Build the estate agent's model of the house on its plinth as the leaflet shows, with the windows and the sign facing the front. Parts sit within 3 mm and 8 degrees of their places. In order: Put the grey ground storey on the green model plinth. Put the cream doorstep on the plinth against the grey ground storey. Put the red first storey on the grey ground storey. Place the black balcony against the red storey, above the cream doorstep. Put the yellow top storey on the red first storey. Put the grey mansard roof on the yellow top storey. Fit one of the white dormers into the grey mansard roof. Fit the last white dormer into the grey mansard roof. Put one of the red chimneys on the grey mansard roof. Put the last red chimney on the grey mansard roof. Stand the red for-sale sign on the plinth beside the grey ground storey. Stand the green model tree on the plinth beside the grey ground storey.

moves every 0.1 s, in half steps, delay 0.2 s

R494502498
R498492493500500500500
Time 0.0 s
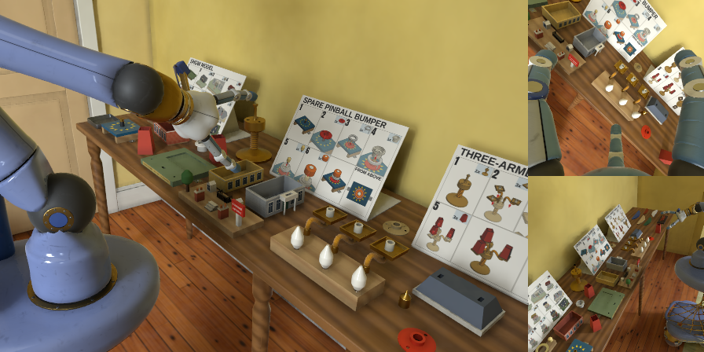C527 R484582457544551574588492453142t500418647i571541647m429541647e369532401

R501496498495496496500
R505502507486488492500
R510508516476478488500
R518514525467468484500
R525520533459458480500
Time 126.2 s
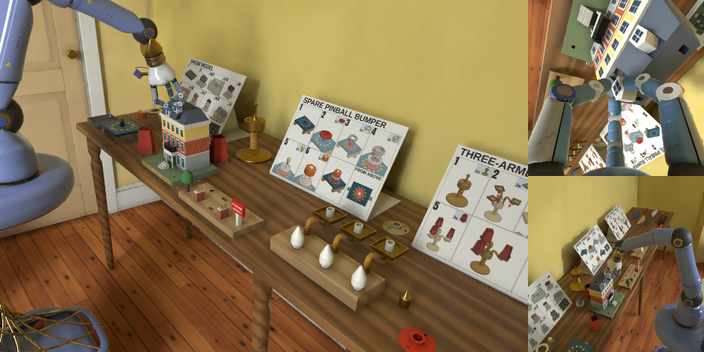C527 R429616604525595521573467560019t500485645i517508646m483508646e346525540

hold
R499506499
R500512500
R500516500500500503500
R499514499
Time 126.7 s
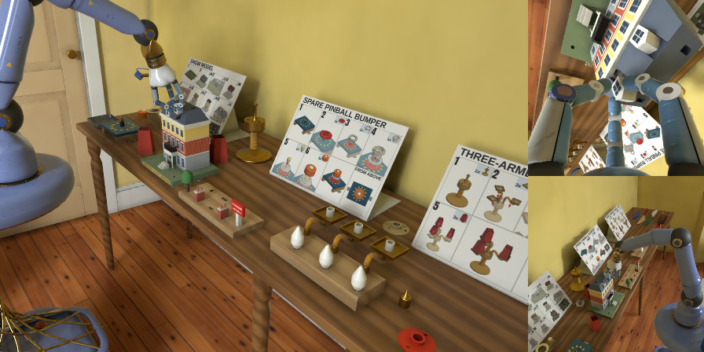C527 R429617604525595521573467560019t500485645i517508646m483508646e347525540

R500512497
R499508499
R499504499
R499504499
R497504497
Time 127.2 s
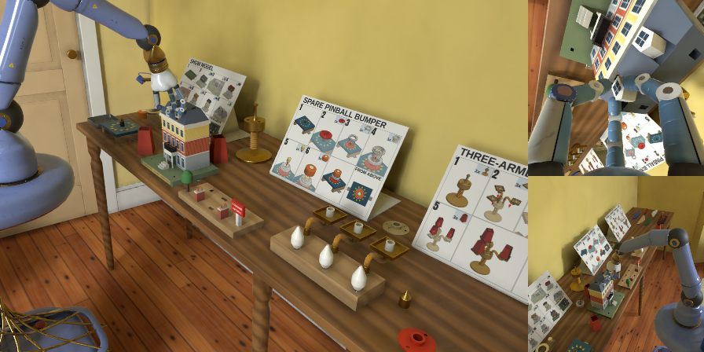C527 R430621605524595520574469560019t500485645i517508646m483508646e349526541

R497506497m505499499
R497508497
R497508497
hold
hold
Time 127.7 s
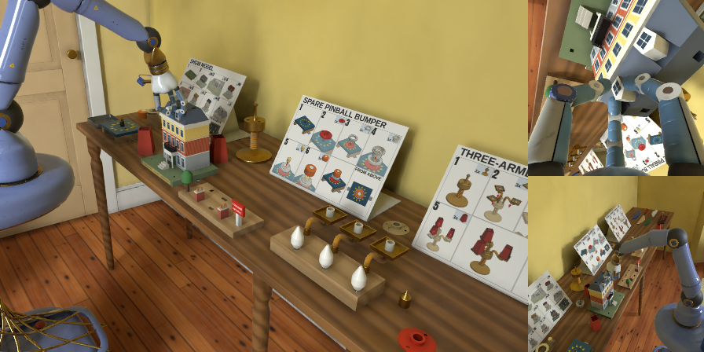C527 R430622605524595520574469560019t500485645i517508646m483508646e350527542

hold
Rt500499500i496500499m504500498
Rt500494501i501503500m499503500
Rt500488502i506506501m494506501
Rt500488501i508507501m493506501
Ri508507502m492506501
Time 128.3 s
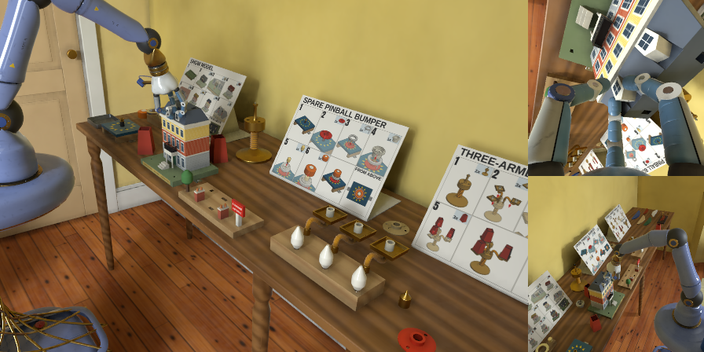C527 R430623605524595520574469560023t500481646i518508646m482509646e350527542

Ri507506501m493506501
Ri507506501
Rm496504500
Ri505504501
R496500498
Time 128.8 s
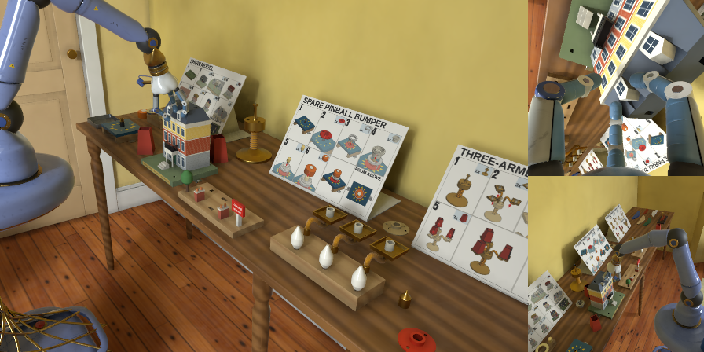C527 R430623604524595520574468560042t500471646i525514646m474515646e350527542

R495500497
R495498497m499501501
R495498494i502502501m500501501
R492496494i501502502m501500501
R489492491
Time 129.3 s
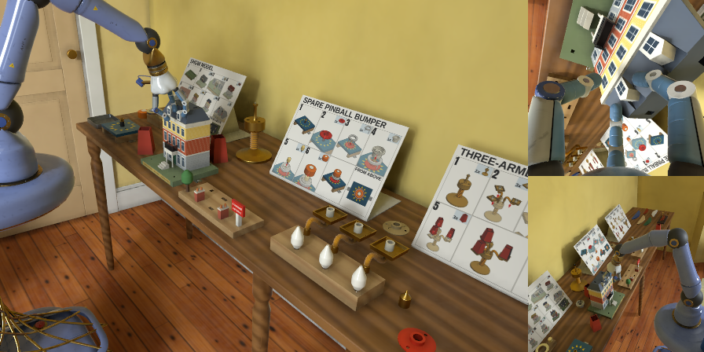C527 R430623604524595520574468560046t500471646i528516646m472516647e349527542

R488486489i499502501m502499500
R485476486i498499500
R484462485i497498499m502498499
R487456474499494499500t500504501i493495499m505497500
R497462457499484496500t500504500m505497500
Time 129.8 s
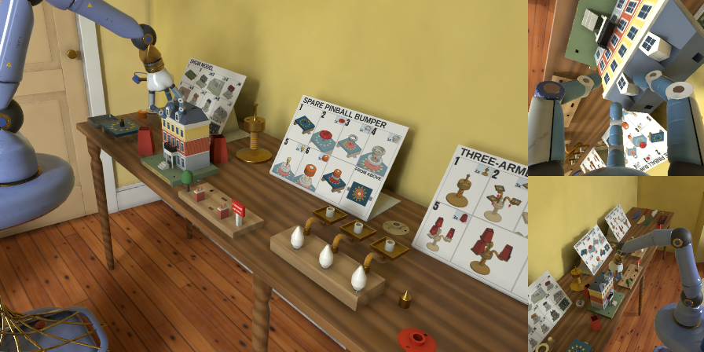C527 R427619602524595521574468560044t500471646i527517648m474516647e346525540

R514482440496474493500t500504500m504497500
R530512428495468491500t500504499i495496498m505497498
R541536426494464490500t500501500i499499500m501499500
R544546426492464488500
R543548428492464488500
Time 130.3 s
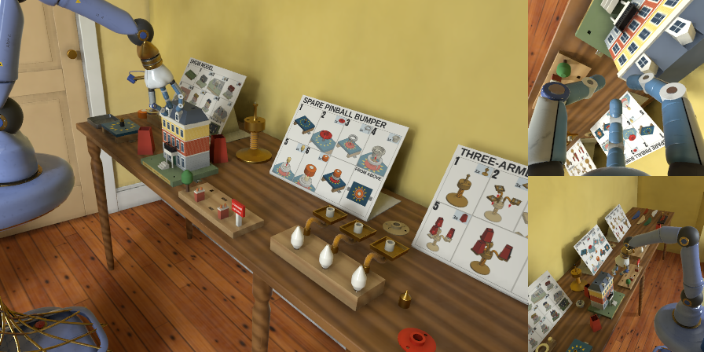C527 R431615589526594522558466574030t500477646i519511646m480511646e342523534

R543550430492464488500
R543550430492464488500
R541552432494464487500
R541554432494464487500
R541556435494464487500
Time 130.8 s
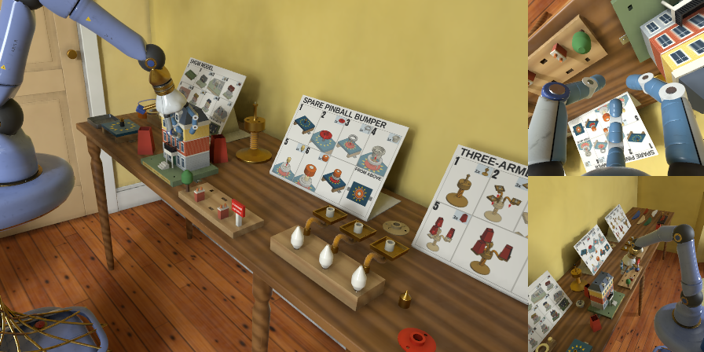C527 R443629571528593524527469591031t500476647i520512647m479512647e352526530

R536554438492466488500
R532552442492468488500
R529550451494472487500
R522548459495476488500
R515544468496480493500
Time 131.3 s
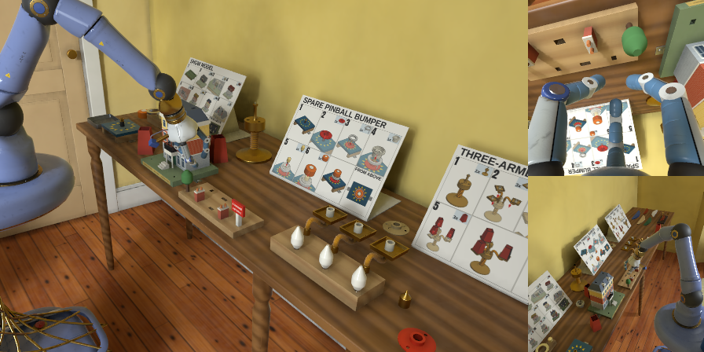C527 R455643556530592526494475596031t500476647i520512647m479512647e366533520

R509540476496484493500
R505536485498488494500
R499530493
R496522496
R496510496
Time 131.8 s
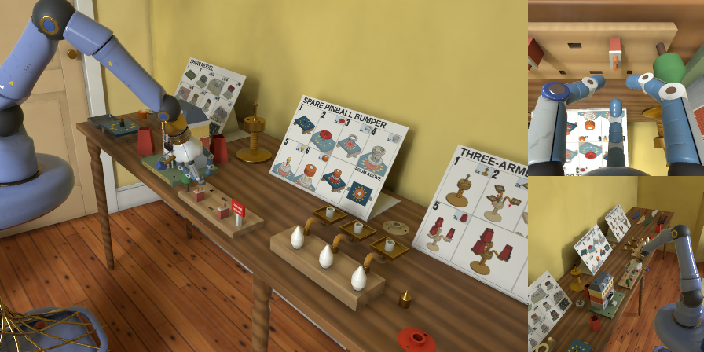C527 R459654551531591527477479595031t500476647i520512647m479512647e375540512

hold
hold
hold
R495512497501502499500
R493524495502502496500
R495532494
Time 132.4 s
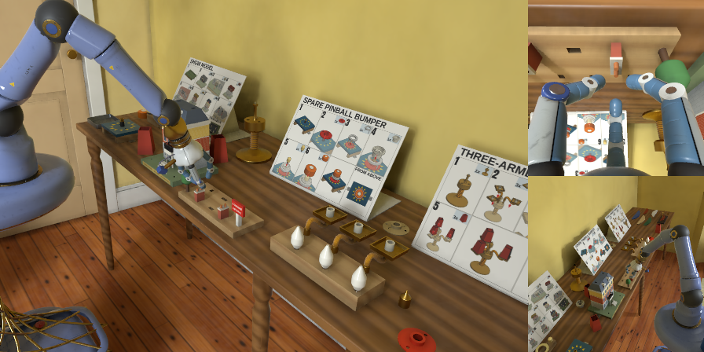C527 R459656551531591527477479595031t500476647i520512647m479512647e377541511

R496532496
R497530497
R497526497t500503500i497498500m503499500
R496520496t500508500i495497500m508496500
R496516496m505497500
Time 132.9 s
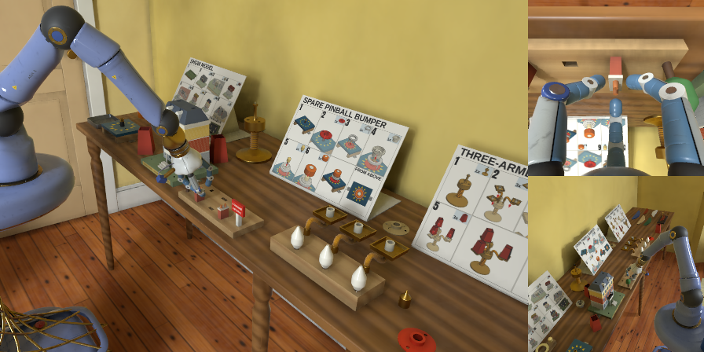C527 R459663551533590527478480595031t500476647i520512647m479512647e380545510

Ri495497500m505497500
Rt500502500
Rt500504498i495497497m506497497
Rt500505498i494497497m506496497
Rt500505498m506497497
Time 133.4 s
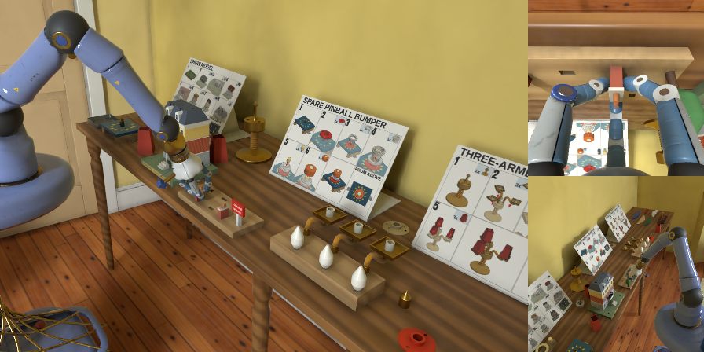C527 R459666551533590527478480595017t500484647i515508647m486508647e382547509

Ri495497498m504498499
R496496496i496497498m502498499
R496490496t500503499i497497498m501499499
R497484497
R497478497
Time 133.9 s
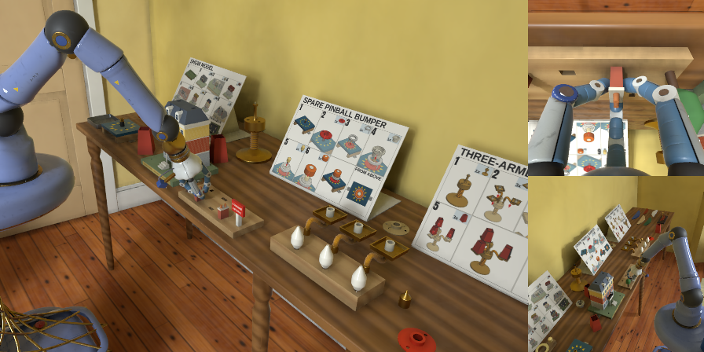C527 R458666550533590527478480595012t500485646i513508646m489507646e382546509

R497474497
R496474496
R499482496
hold
hold
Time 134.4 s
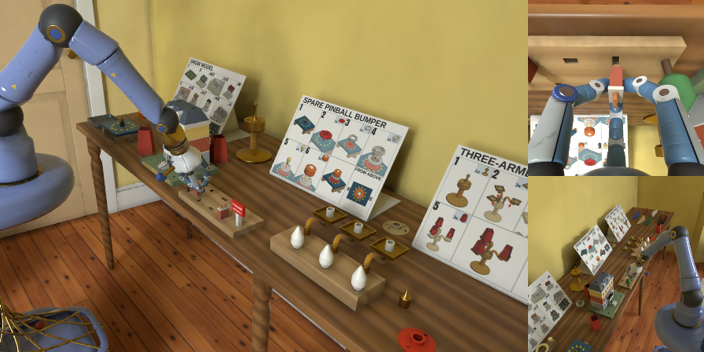C527 R458660551533590527478480595013t500485646i513508646m489507645e379543510

Ri498496499m501499500
R496498496
R496480496
R496456498
R494430502
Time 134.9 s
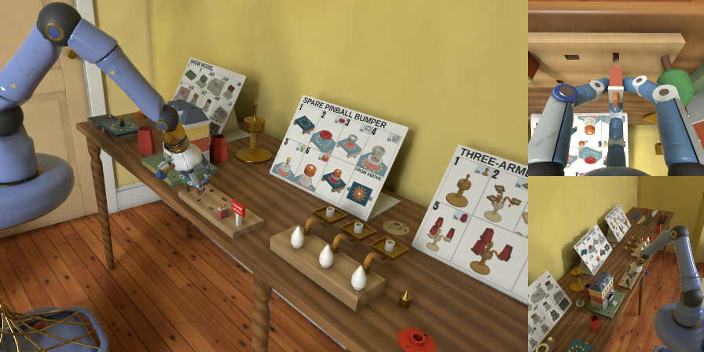C527 R458659551533590527478480595013t500485646i514508646m489507646e378543510

R494414508501500501500t500504498i496496498m502498499
R492402518500500503500
R487400528t500505498
R482402543499500501500i496495498m502498499
R478410554
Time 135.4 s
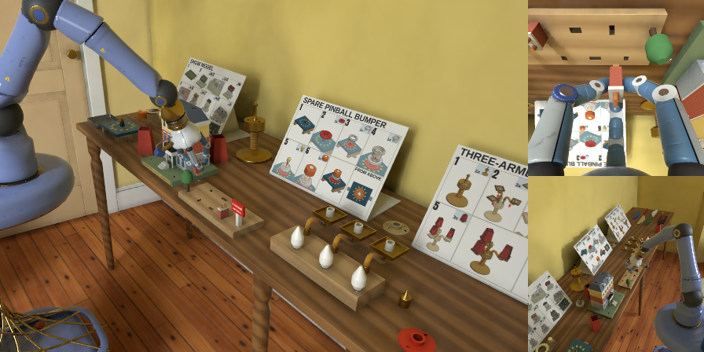C527 R457641553533591526478480596013t500485646i514508646m489506646e367534515

R475420565500500503500
R471428573500500503500
R467440580
R466448586499500501500
R465458590
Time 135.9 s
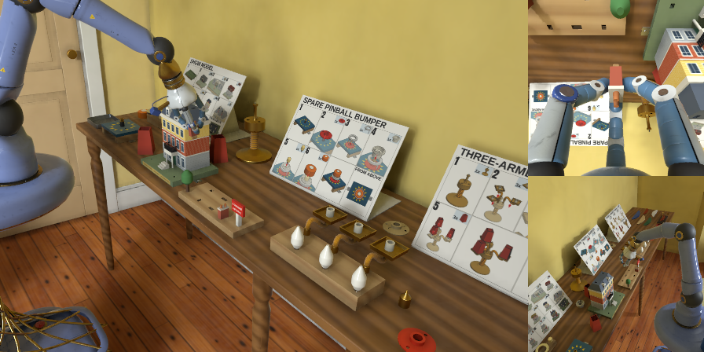C527 R452618569532592524479482596012t500485646i514507647m489506646e355527525

R463464594500498503500
R463470597500498503500
R463476597
R463478597499500501500
R463480594
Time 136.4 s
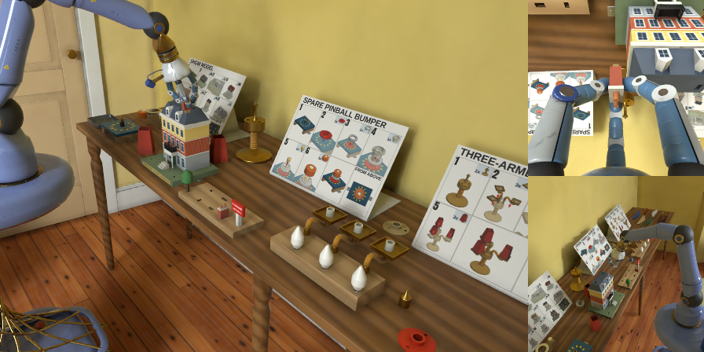C527 R443607594530593523479483596012t500485646i514507647m489506646e351526533

R465484587
R468488579500500500500
R470494569
R474502561500498500500
R479512548501498501500i496495497m501499500
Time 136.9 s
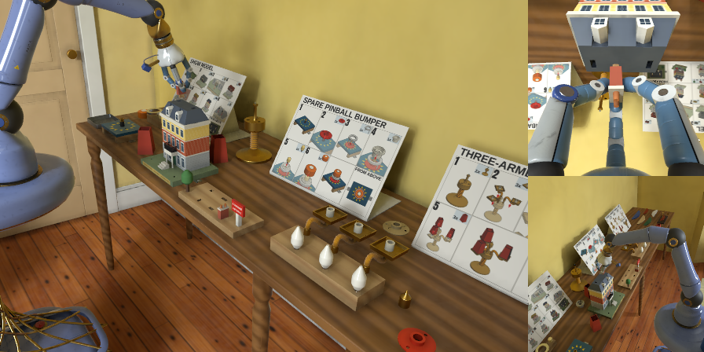C527 R434603619530593521480485597012t500485646i514507647m489506646e353528543

R484522533
R490526516500500500500
R494524502
R495514497
R496504496
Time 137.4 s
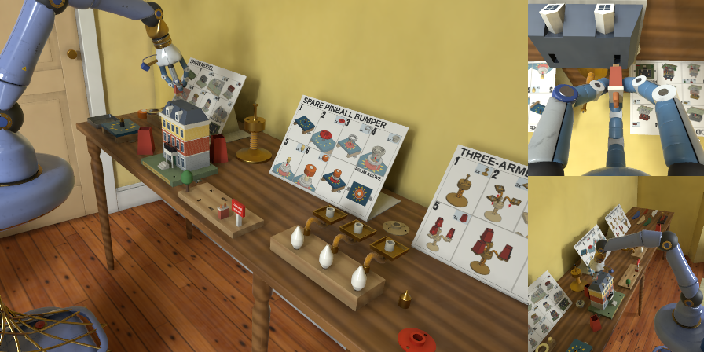C527 R430607631529594520480485597012t500485646i514507646m489506646e356531550

hold
hold
R497502497503500500500
R500504497506502500500
R500506497507502502500
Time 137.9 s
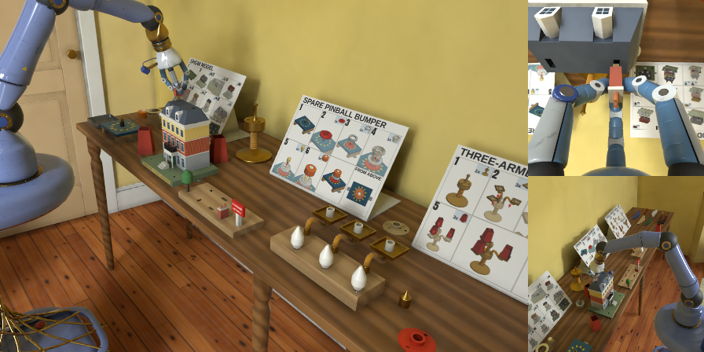C527 R430609631529594521480485597012t500485646i514507646m489506646e356531550

R497504497506502500500
R497502497503502500500
R497502497
R497508497
R495510497
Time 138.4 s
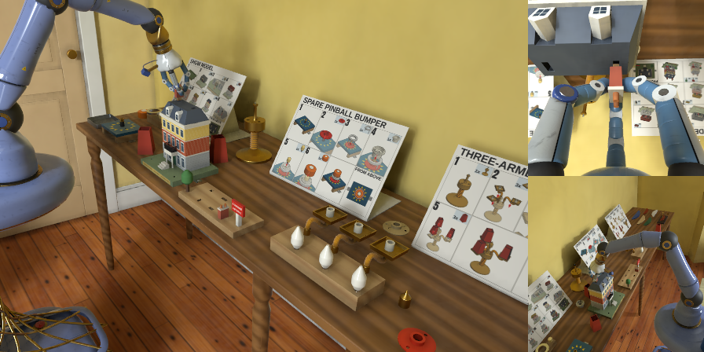C527 R430610631529593523482481597012t500485646i514507646m489506646e356531549

R495510497
R497510497
R497510497
R496508498
R496504498
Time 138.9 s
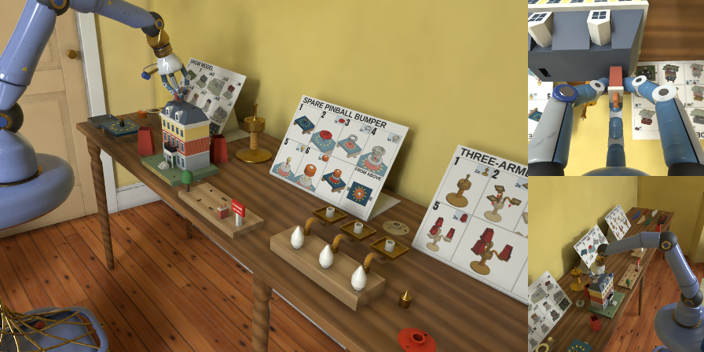C527 R431613631529593523482481597012t500485646i514507646m489506646e357531549

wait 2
Rt500502499i498498499
Rt500499500i500500501m501500500
Ri501500500m499501500
Rt500498500i502500500m498501500
Rt500498500i502501499m497501500
Rt500497500i503501500m497502500
Rt500493500i507504500m492505500
Ri505503500
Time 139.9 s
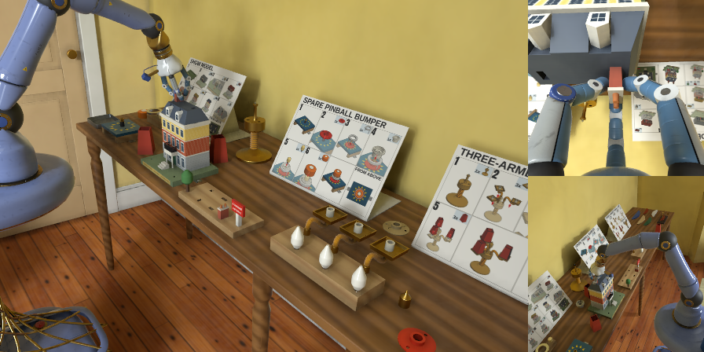C527 R430614631529593523482481597017t500483646i515509646m487507646e357532550

hold
Rt500498500
R497486497
R497466497
R499444490t500501500
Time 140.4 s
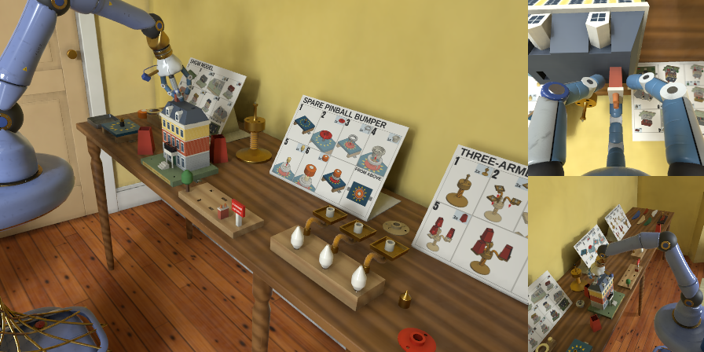C527 R430614631529593523482482597031t500476646i521512646m480512646e357532550

R506432476
R517444453503498500500
R530476423
R540504403
R542522399501500499500
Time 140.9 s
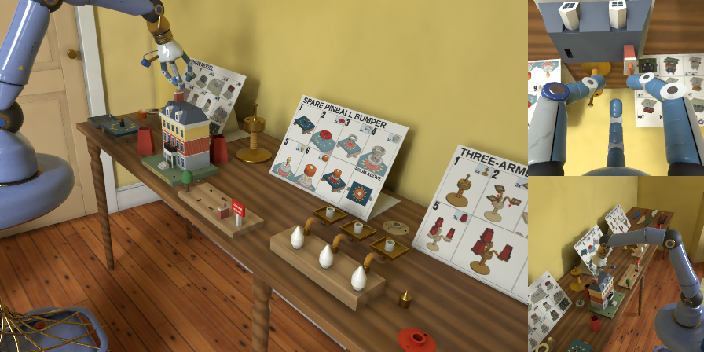C527 R433601624529593524481481596031t500477646i521512646m479512646e354529545

R541530402
R540536403
R538538405501498499500
R537540403
R536540404
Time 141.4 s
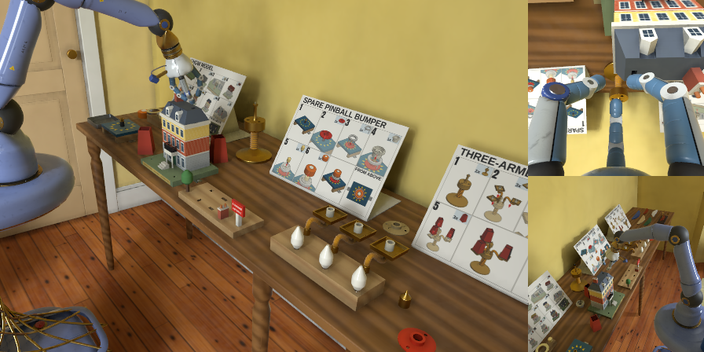C527 R446608599529592525481480596031t500477646i521512646m479512646e354527536

R537544406
R538544405501500499500
R537546406
R537546406503498497500
R537546406
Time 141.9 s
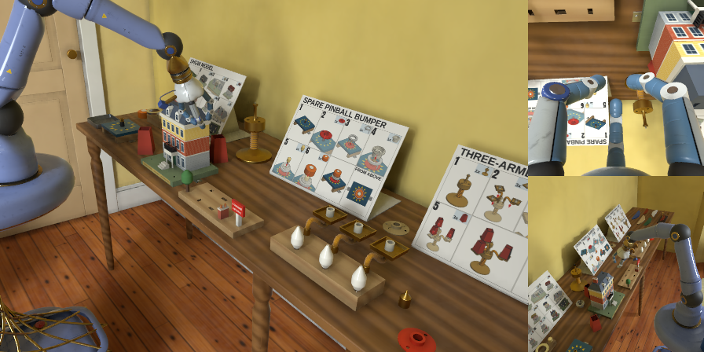C527 R457620575530592525480480596031t500477646i521512646m479512646e360529527

R535548407
R535550407501500499500
R535550410
R534550411501500499500
R532550416
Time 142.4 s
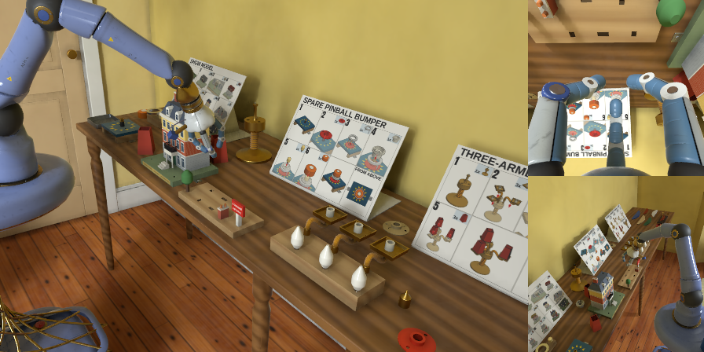C527 R468633551531591527478479595031t500477646i521512646m479512646e370535516

R530550423501500499500
R524548433
R519546443503500497500
R514544456
R508542469
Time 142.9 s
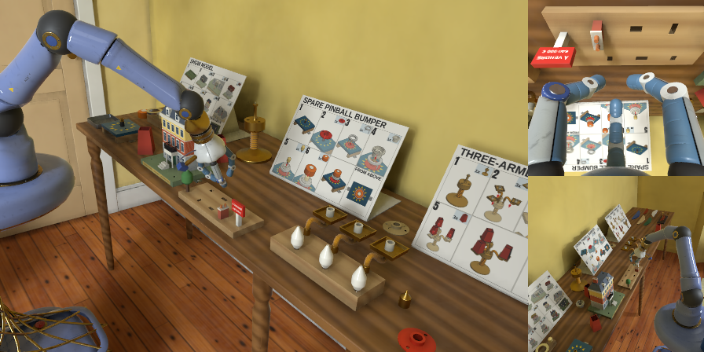C527 R477646532531591528478479595031t500477646i521512646m479512646e380546504

R502538485
R499532493
R496522496
hold
hold
